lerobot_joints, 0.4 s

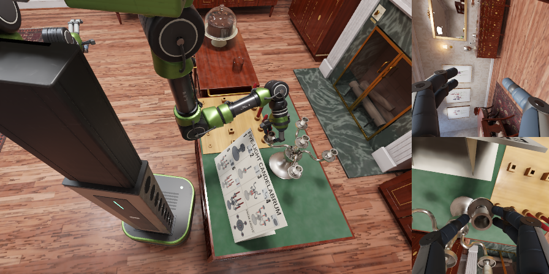R joints 62 -1 106 -40 -97 -101, 203 -598 1018, 2 -4 -100, 84 54 0, 39, tips 0 -28 145, 12 28 146, -12 28 146. L joints 14 -19 140 0 -81 0, 501 326 1232, 95 24 -18, -17 -4 -98, 80, tips 0 49 146, 12 -48 147, -12 -48 147. Torso joints 824. Base. Camera -347 -345 1817, 53 5 -85, 12 -99 2
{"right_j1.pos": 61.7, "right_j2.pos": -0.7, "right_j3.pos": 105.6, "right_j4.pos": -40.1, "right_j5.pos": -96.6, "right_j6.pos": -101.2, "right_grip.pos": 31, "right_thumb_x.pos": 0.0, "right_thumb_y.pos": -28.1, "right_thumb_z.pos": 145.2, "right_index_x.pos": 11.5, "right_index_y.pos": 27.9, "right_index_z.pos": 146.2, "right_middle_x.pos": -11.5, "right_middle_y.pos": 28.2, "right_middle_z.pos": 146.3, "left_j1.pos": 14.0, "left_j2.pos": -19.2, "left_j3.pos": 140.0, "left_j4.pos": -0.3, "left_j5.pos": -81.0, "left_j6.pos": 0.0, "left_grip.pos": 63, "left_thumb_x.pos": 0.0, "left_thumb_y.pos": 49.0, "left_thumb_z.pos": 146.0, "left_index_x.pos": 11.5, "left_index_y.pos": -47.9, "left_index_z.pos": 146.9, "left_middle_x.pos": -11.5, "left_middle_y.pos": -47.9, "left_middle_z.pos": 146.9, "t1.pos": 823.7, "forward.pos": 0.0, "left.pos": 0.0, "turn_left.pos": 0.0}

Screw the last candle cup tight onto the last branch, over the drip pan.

{"right_j1.pos": 63.1, "right_j2.pos": -5.0, "right_j3.pos": 109.8, "right_j4.pos": -34.0, "right_j5.pos": -80.8, "right_j6.pos": -122.0, "right_grip.pos": 22, "right_thumb_x.pos": 0.0, "right_thumb_y.pos": -20.5, "right_thumb_z.pos": 143.6, "right_index_x.pos": 11.5, "right_index_y.pos": 21.3, "right_index_z.pos": 145.4, "right_middle_x.pos": -11.5, "right_middle_y.pos": 21.6, "right_middle_z.pos": 145.6, "left_j1.pos": 14.0, "left_j2.pos": -19.2, "left_j3.pos": 140.0, "left_j4.pos": -0.3, "left_j5.pos": -81.1, "left_j6.pos": 0.1, "left_grip.pos": 63, "left_thumb_x.pos": 0.0, "left_thumb_y.pos": 49.2, "left_thumb_z.pos": 146.0, "left_index_x.pos": 11.5, "left_index_y.pos": -47.9, "left_index_z.pos": 146.5, "left_middle_x.pos": -11.5, "left_middle_y.pos": -47.9, "left_middle_z.pos": 146.5, "t1.pos": 823.7, "forward.pos": -0.2, "left.pos": 0.0, "turn_left.pos": 0.0}
